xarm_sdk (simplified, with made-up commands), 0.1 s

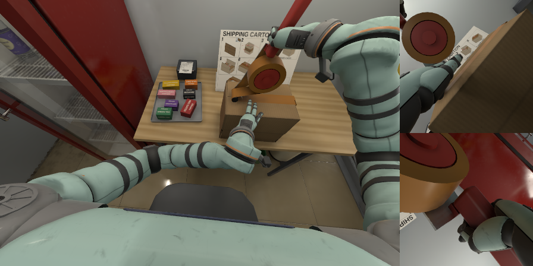R 536 -175 402, 99 -8 -13, 6 99 -9, 0, tips 26 58 82, 17 38 90, 5 28 70. L 370 -129 173, 44 -12 -89, -86 23 -46, 25, tips 47 -87 62, 23 -120 81, 4 -129 86. Base. Camera 90 4 572, 51 5 -86, 9 -100 -1
right.set_servo_cartesian([536.0, -175.4, 401.6, -145.9, 81.0, -150.0])
right.set_gripper_position(0)
right.move_thumb(26.2, 57.9, 81.9)
right.move_index(17.2, 37.8, 90.4)
right.move_middle(5.1, 27.8, 70.0)
left.set_servo_cartesian([370.2, -128.8, 172.6, -152.8, 0.1, -104.9])
left.set_gripper_position(259)
left.move_thumb(46.7, -87.3, 62.4)
left.move_index(22.8, -120.3, 81.4)
left.move_middle(3.6, -128.7, 85.7)
base.move(0.0, 0.0, 0.0)

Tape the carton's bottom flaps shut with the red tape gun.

right.set_servo_cartesian([535.8, -144.9, 407.9, -136.8, 80.6, -141.4])
right.move_thumb(21.5, 68.8, 70.1)
right.move_index(16.2, 25.5, 80.2)
right.move_middle(4.9, 28.7, 64.1)
left.set_servo_cartesian([371.0, -128.8, 172.3, -152.9, 0.1, -104.9])
left.set_gripper_position(258)
left.move_thumb(46.9, -87.8, 62.6)
left.move_index(21.8, -120.1, 81.1)
left.move_middle(4.3, -128.2, 86.1)
base.move(0.0, 0.1, 0.0)
